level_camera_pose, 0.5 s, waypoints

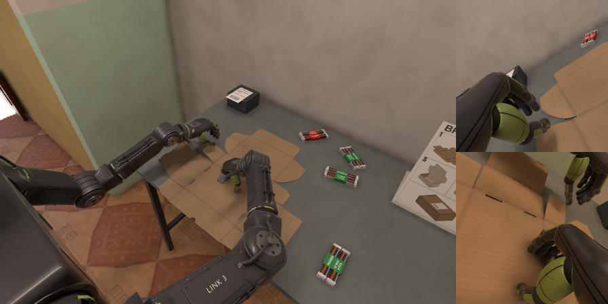R 14 742 602, -1 100 0, -50 -1 86, 51, tips 15 16 124, 22 81 125, 4 83 125, -12 83 122, -28 85 109. L -56 690 786, 39 88 29, -58 47 -67, 16, tips 26 -31 125, 21 -61 125, 4 -62 125, -12 -62 122, -28 -64 109. Base. Camera 759, 0 70 72, 100 0 0
R503686401499600500450499586051t500500500i500500500m500500500r500500500l500500500 L486672446539588529442547433016t500500500i500500500m500500500r500500500l500500500 B500500500

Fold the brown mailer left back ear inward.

R504690399500600498450502587060t500496501i499499500m499511502 L480674452542587524441547434019t490500499i500498500m500498500r500498500l500498500 B500500501
